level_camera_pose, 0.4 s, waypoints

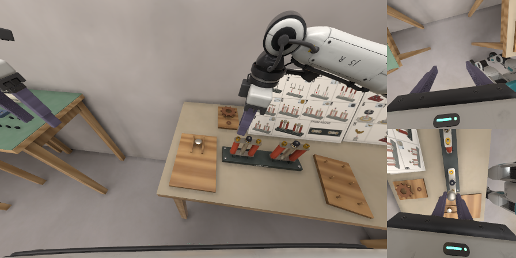R 165 320 292, 0 100 1, -37 1 -93, 29. L -459 269 278, 0 100 0, 98 0 -20, 92. Base. Head -1 48. Camera 497, 0 75 67, 100 0 0
R541580323500600501463501407029 L385567319500600500598500480092 B500500500 E500500

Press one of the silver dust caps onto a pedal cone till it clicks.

R550582321500600500462500408000 L385567319500600500598500479092
